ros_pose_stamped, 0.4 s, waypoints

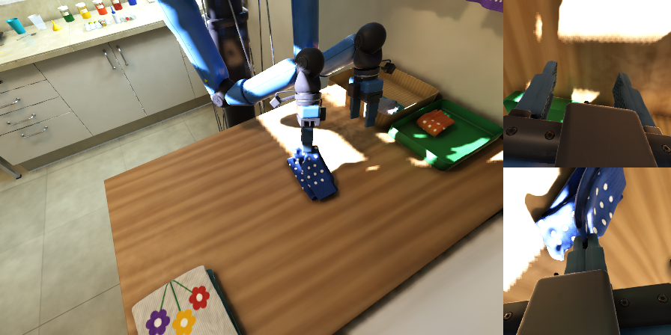R 494 -16 97, 41 -21 -89, 79 -40 46, 4. L 475 201 97, 31 -6 -95, -93 18 -31, 68. Base. Camera 876 -327 601, -60 21 -77, 43 90 -8
right_pose: {position: {x: 0.4944, y: -0.0160, z: 0.0967}, orientation: {x: 0.828, y: 0.508, z: 0.124, w: 0.202}}
right_gripper: {position: 0.0036}
left_pose: {position: {x: 0.4747, y: 0.2012, z: 0.0967}, orientation: {x: -0.628, y: 0.762, z: -0.122, w: 0.099}}
left_gripper: {position: 0.0683}
base: {forward: 0.0000, left: 0.0000, turn_left: 0.000}

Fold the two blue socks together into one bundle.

right_pose: {position: {x: 0.4795, y: -0.0139, z: 0.0682}, orientation: {x: 0.824, y: 0.506, z: 0.133, w: 0.217}}
right_gripper: {position: 0.0000}
base: {forward: 0.0001, left: -0.0001, turn_left: 0.000}
